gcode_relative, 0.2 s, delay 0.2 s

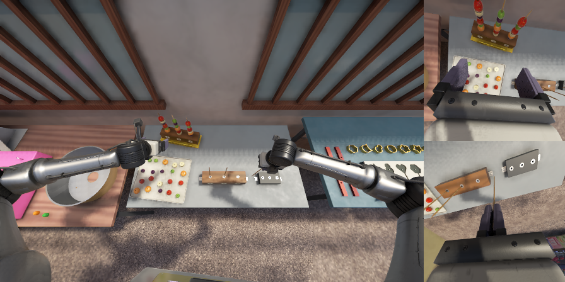R 420 -216 314, 1 1 -100, -1 -100 -1, 3. L 463 286 365, 63 1 -78, 2 -100 0, 94. Base. Head 6 64. Camera 221 6 940, 43 4 -90, 10 -99 0

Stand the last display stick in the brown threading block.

T1 G91 G1 X-2.4 Y24.4 Z-2.1 A-0.1 B-0.3 C-0.2 S0.2
